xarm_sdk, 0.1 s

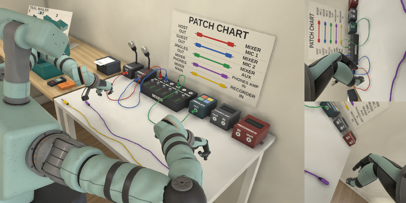R 490 -369 918, 11 -26 -96, 97 -18 16, 16, tips 13 19 105, 13 59 106, 5 37 62. L 507 196 918, 27 50 -83, -90 43 -4, 15, tips 13 -20 104, 13 -58 106, 5 -37 62. Base. Camera -101 -715 1554, 60 60 -53, 72 -70 3
right.set_servo_cartesian([490.5, -369.4, 917.9, 170.6, 13.6, 77.5])
right.set_gripper_position(167)
right.move_thumb(12.9, 19.4, 104.9)
right.move_index(13.1, 59.1, 105.5)
right.move_middle(5.1, 36.7, 62.3)
left.set_servo_cartesian([507.0, 195.6, 918.4, -177.4, 34.2, -113.9])
left.set_gripper_position(158)
left.move_thumb(12.6, -20.1, 104.3)
left.move_index(13.0, -58.4, 105.6)
left.move_middle(5.1, -36.9, 62.1)
base.move(0.0, 0.0, 0.0)

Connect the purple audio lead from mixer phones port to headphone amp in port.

right.set_servo_cartesian([490.5, -369.1, 915.1, 170.8, 14.3, 77.8])
right.move_thumb(13.0, 20.4, 104.8)
right.move_index(13.1, 58.1, 105.5)
right.move_middle(5.1, 35.8, 61.6)
left.set_servo_cartesian([507.1, 201.4, 915.6, -177.4, 34.2, -113.5])
left.move_thumb(12.7, -20.0, 104.3)
left.move_index(12.9, -58.6, 105.6)
left.move_middle(5.1, -36.8, 62.2)
base.move(0.2, 0.1, 0.0)
